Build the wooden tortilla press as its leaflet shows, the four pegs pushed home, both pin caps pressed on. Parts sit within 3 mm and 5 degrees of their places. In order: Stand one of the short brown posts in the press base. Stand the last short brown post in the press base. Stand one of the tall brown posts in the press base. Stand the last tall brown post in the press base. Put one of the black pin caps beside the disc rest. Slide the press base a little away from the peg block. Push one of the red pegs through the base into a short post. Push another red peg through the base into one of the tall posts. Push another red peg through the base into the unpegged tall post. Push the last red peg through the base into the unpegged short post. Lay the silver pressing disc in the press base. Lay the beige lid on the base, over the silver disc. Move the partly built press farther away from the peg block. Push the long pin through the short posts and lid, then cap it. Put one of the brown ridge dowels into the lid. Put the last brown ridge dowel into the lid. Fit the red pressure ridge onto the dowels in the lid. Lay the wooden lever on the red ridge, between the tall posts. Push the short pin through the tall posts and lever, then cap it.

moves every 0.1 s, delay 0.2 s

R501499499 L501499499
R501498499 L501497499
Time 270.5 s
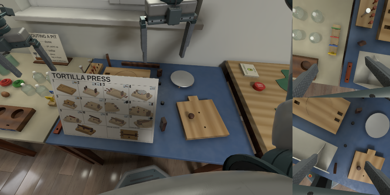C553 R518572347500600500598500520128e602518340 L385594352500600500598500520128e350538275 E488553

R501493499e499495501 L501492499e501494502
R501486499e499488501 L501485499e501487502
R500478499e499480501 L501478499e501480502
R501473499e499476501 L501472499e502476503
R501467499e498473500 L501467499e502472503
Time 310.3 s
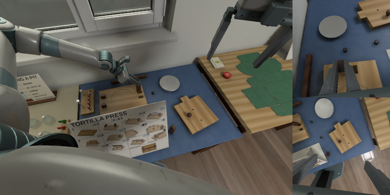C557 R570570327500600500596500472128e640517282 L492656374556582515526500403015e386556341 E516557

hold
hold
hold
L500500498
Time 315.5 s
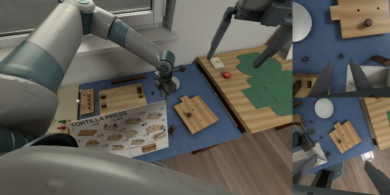C557 R570570327500600500596500472128e640517282 L530655339505600494548493412044e457549358 E516557

L516501440494493516500e561511485
L513500445495493515500e556511483
L510500456496494512500e544507485
L506499468497496508500e529506489
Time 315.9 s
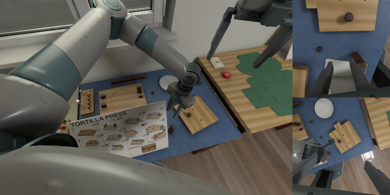C557 R570571327500600500596500472128e640517282 L537656318484598486557497418044e479552353 E516557

L502499482498498504500
L500498492
hold
hold
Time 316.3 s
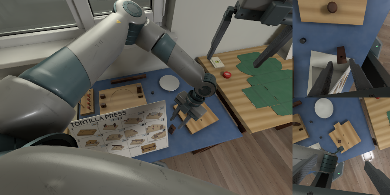C557 R570570328500600500596500472128e639516282 L540655307476595482561500421044e487552351 E516557

hold
hold
hold
L498500500
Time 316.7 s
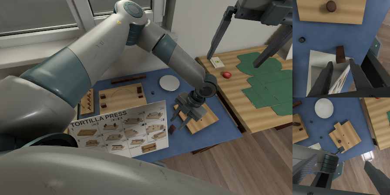C557 R570570327500600500596500472128e640516282 L540655307476595481561500421044e487553350 E516557

L497500500
hold
hold
hold
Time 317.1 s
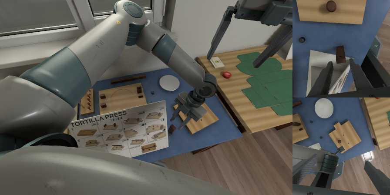C557 R570570327500600500596500472128e640516282 L540656307476595481561500421044e487553351 E516557

L498502499
L497506498
L496512497500499501500
L495516497
L495519496500499500500
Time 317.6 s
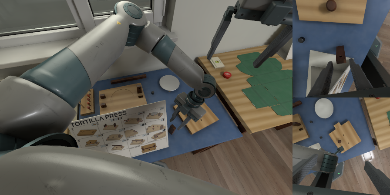C557 R570570327500600500596500472128e640516282 L539658307475595481561500421044e487554351 E516557

L494519496
L495516496
L495512497
L497506498
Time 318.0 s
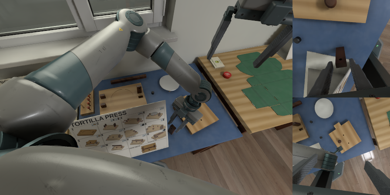C557 R570570327500600500596500472128e640516282 L537665306475595481562500421044e487559350 E516557

hold
L499500499
L499500499500500500460
L499500499500500500460
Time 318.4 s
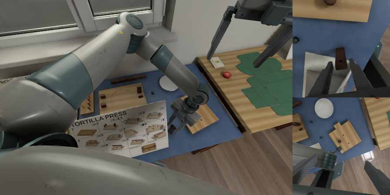C557 R570570327500600500596500472128e640516282 L537666305475595481562500421044e487561350 E516557

L499499499500500500464
hold
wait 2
L499496500
L499492500
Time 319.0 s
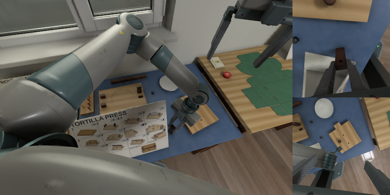C557 R570570327500600500596500472128e640516282 L537666305475595481562500421029e487561350 E516557

L499484503500498500500
L499479507501496500500
L498474517502491501500
L497474526502487501500e484479507
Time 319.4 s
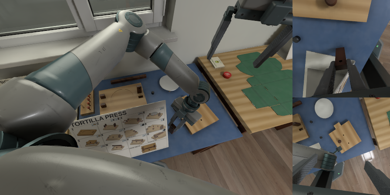C557 R570570327500600500596500472128e640516282 L537662306476595481563501423029e485558351 E516557

L494476537502482501500
L490480544503479501500
L485486547502478500500
L480490548502478499500
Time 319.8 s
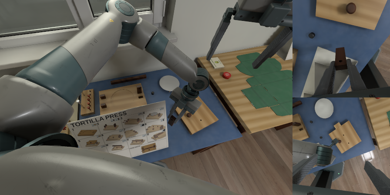C557 R570571327500600500596500472128e640517282 L535655318478595479577503437029e477552354 E516557

L475494547501478499500
Re500501500 L470497544501477499500e452497508
L466499541500477499500e449499507
L462501539500477498500e448499504
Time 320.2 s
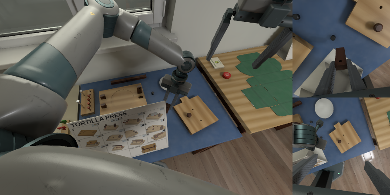C557 R570571327500600500596500472128e640517282 L528652335486596475592503460029e461550358 E516557

L459502536499478498500
L456504534499478499500
L455503532499477499500
L454505530499477499500e450505495
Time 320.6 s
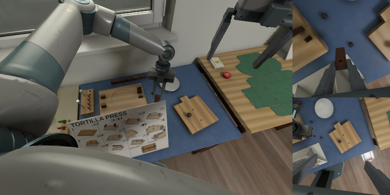C557 R570570327500600500596500472128e640516282 L514653349495596471599501487029e442549359 E516557

L456507527499479499500e453504494
L460507524500481500500
L469507518500485500500
L479505512500489500500
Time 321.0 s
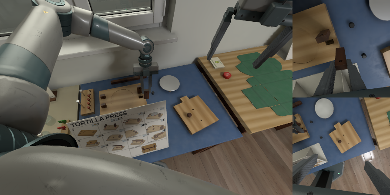C557 R570570327500600500596500472128e640516282 L499655359504595470599500514029e424550357 E516557

L489503506500494500500
hold
hold
hold
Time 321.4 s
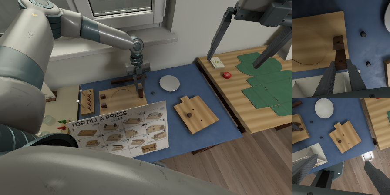C557 R570570327500600500596500472128e640516282 L493657363507595470597500524029e418551356 E516557

hold
hold
hold
L500498499
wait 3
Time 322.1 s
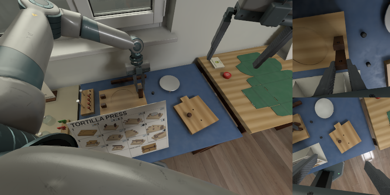C557 R570570327500600500596500472128e640516282 L493657363507595471597500524029e418551356 E516557

L500499499
L500500499
L501501499
L501503499499500499500
L500504499
L500505499
L500505499
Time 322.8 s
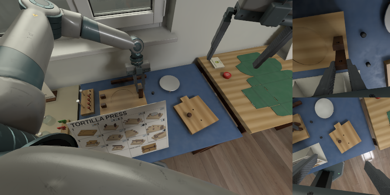C557 R570570327500600500596500472128e640516282 L494657363508595470597500524029e419552356 E516557

L500505499
L500505499
L500506499
L500506499
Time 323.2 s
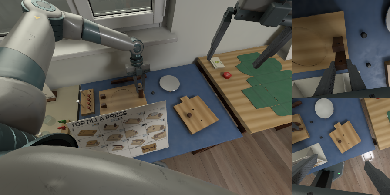C557 R570570327500600500596500472128e640516282 L494659363508595469597500524029e419553356 E516557

L500506499
L500505499
L500505499
L501505499
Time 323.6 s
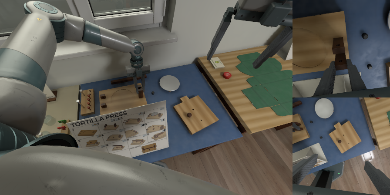C557 R570570327500600500596500472128e640516282 L493662363508595469597500524029e419555356 E516557

L501506499
L501505499
L500504499
L500502499
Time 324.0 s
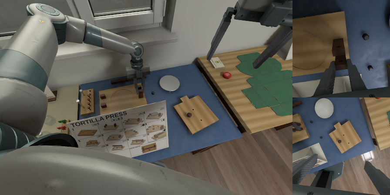C557 R570570327500600500596500472128e640516282 L494664363507595469597500524029e420557356 E516557

L500501499
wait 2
L500500499
L500499499500500500510
L500499499500500500509
hold
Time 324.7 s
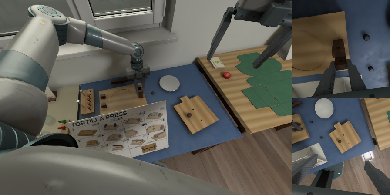C557 R570570327500600500596500472128e640516282 L493665363508595469597500524029e420557356 E516557

L500499499500500499500
hold
hold
hold
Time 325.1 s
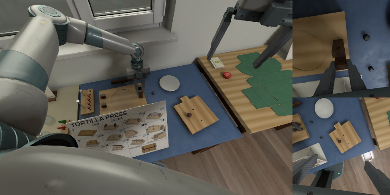C557 R570570327500600500596500472128e640516282 L493665363507595469597500524029e420557356 E516557

hold
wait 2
L499494499
L499487501e502491501
L500478503501500501500
